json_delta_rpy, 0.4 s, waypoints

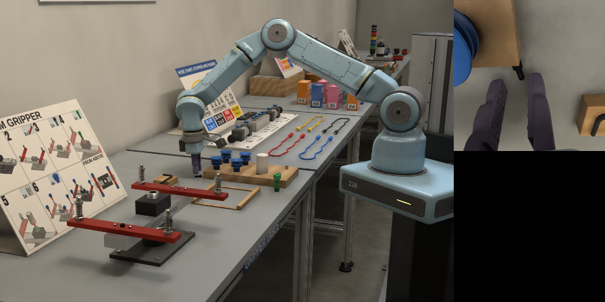R 489 -404 6, -5 6 -100, 72 69 0, 22. Base. Camera 1389 1082 511, -55 -80 -25, -83 56 1

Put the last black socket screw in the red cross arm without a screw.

{"arm": {"position": {"x": -6.8, "y": 0.8, "z": -18.8}, "rotation": {"roll": 0.0, "pitch": 0.0, "yaw": 0.6}}}
